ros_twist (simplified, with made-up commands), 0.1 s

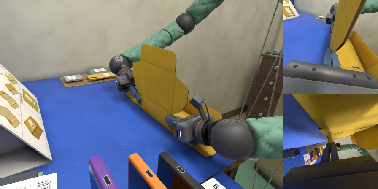R 751 -126 838, -20 88 -43, -98 -22 0, 5. L 715 57 843, 20 -94 -27, -98 -20 -1, 2. Base. Camera 980 497 1145, -32 -86 -40, -94 34 3

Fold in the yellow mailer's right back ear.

right_twist: {linear: {x: 0.000, y: 0.002, z: -0.003}, angular: {x: -0.02, y: -0.03, z: 0.02}}
right_gripper: {position: 0.043}
left_twist: {linear: {x: 0.000, y: 0.000, z: 0.000}, angular: {x: 0.00, y: 0.00, z: 0.00}}
left_gripper: {position: 0.000}
cmd_vel: {linear: {x: 0.000, y: 0.000}, angular: {z: 0.00}}
